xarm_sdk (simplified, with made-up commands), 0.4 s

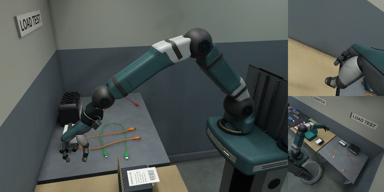R 712 51 195, 0 22 -97, 96 -26 -6, 25, tips 15 19 124, 15 75 125, 7 43 74. Base. Camera 621 665 705, -22 -88 -43, -97 24 0
arm.set_servo_cartesian([711.7, 50.8, 195.1, -176.3, -12.3, 74.1])
arm.set_gripper_position(225)
arm.move_thumb(15.5, 18.7, 124.4)
arm.move_index(15.2, 74.9, 125.0)
arm.move_middle(6.6, 43.3, 73.9)
base.move(0.0, 0.0, 0.0)

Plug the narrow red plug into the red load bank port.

arm.set_servo_cartesian([663.4, -73.5, 198.8, -177.3, -9.5, 67.2])
arm.set_gripper_position(227)
arm.move_thumb(15.5, 18.8, 124.4)
arm.move_index(15.3, 75.5, 125.0)
arm.move_middle(6.6, 43.6, 73.7)
